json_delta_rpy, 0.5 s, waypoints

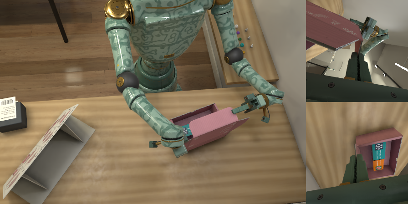R 639 -147 193, -2 28 -96, -100 -7 0, 2. L 580 126 237, 7 -100 1, 18 2 98, 2. Base. Camera 859 -406 1243, -38 19 -91, 32 95 7

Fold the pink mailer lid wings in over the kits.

{"right": {"position": {"x": -0.2, "y": -1.0, "z": 0.4}, "rotation": {"roll": 0.0, "pitch": 0.6, "yaw": -0.1}, "grip": 0.00}, "left": {"position": {"x": 5.7, "y": 0.0, "z": -35.9}, "rotation": {"roll": 4.2, "pitch": -47.5, "yaw": -1.9}, "grip": 0.00}, "base": {"forward": 0.1, "left": 0.1, "turn_left": 0.0}}
